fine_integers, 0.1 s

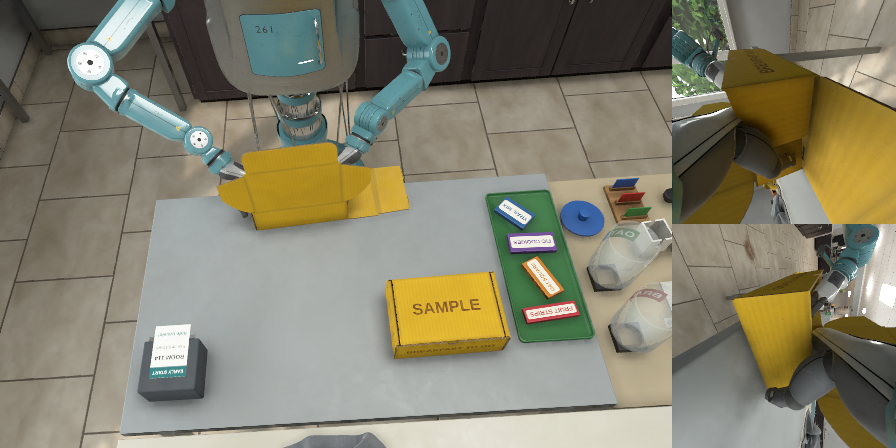R 500 -105 812, 64 4 -77, -6 100 0, 34, tips 15 22 124, 22 71 125, 4 72 125. L 484 116 806, 77 7 -63, -7 100 3, 0, tips 13 -38 123, 20 -50 125, 6 -48 125. Base. Camera 1277 121 1950, -54 -2 -84, 5 100 -5
50001,-10519,81201,-743,24483,295,3432,1513,2193,12437,2152,7097,12508,418,7152,12518,48389,11614,80587,-622,22542,708,0,1312,-3763,12288,2019,-4953,12533,569,-4832,12532,0,0,0

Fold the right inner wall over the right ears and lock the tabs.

50110,-10319,81509,-744,24412,296,3486,1536,2184,12447,2157,7097,12511,421,7176,12525,48328,11661,79752,-530,22601,776,54,1714,-7596,10021,1884,-2497,11218,520,-4003,12108,2,4,3
